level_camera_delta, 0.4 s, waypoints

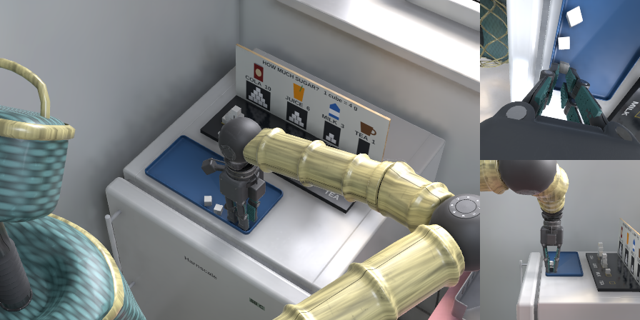R 0 1354 1009, 1 100 -1, 63 0 78, 16. Base. Camera 2236, 0 76 65, 100 0 0

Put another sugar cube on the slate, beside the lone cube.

R500491500500500500498 B500500500
